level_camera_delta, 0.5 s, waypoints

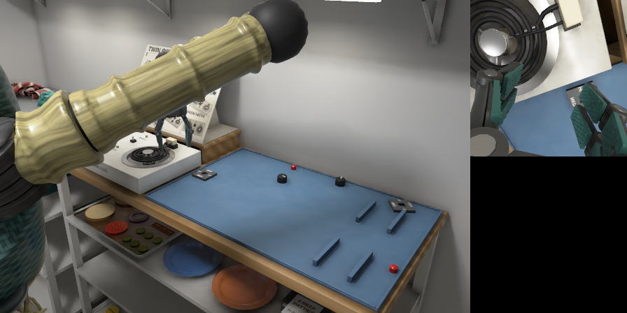R -184 464 1152, 0 100 0, 98 0 22, 71. Base. Camera 1444, 0 41 91, 100 0 0

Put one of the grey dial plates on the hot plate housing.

R577517488500436499500 B500500500
